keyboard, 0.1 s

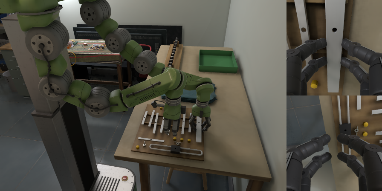R 96 656 727, 0 100 0, 31 0 95, 10, tips 18 -13 147, 18 13 147, -18 13 147, -18 -13 147. L 263 799 902, 0 100 0, 98 0 -22, 20, tips 18 18 146, 18 -18 146, -18 -18 146, -18 18 146. Base. Camera 827, -2 54 84, 100 4 0

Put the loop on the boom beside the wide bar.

L> x15
